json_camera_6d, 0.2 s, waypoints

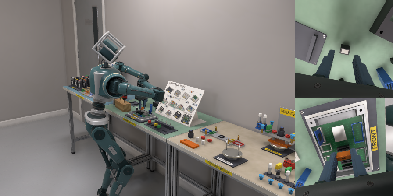R -42 77 2559, 0 96 28, -80 17 -57, 28. L -26 16 2846, 0 96 28, 74 19 -64, 39. Base. Camera 880, 0 -96 -28
{"right": {"position": [-0.042, 0.077, 2.559], "rotation": [0.596, 0.220, -0.772, -0.803, 0.165, -0.573], "gripper": 0.028}, "left": {"position": [-0.026, 0.016, 2.846], "rotation": [0.670, -0.208, 0.713, 0.742, 0.190, -0.643], "gripper": 0.039}, "base": [0.000, 0.000, 0.000]}

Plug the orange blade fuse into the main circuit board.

{"right": {"position": [-0.044, 0.086, 2.567], "rotation": [0.597, 0.232, -0.768, -0.802, 0.174, -0.571], "gripper": 0.019}, "left": {"position": [-0.026, 0.016, 2.846], "rotation": [0.674, -0.211, 0.708, 0.738, 0.192, -0.646], "gripper": 0.039}, "base": [0.000, 0.000, 0.000]}
